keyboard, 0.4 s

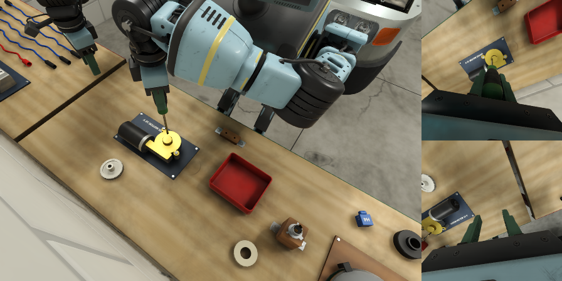R -330 470 544, -1 100 0, -64 -1 77, 46. L -107 425 380, -1 100 0, 24 0 -97, 29. Base. Camera 1494, 3 85 53, 100 -3 0

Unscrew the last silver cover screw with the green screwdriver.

L> d8 s15 e50 x29
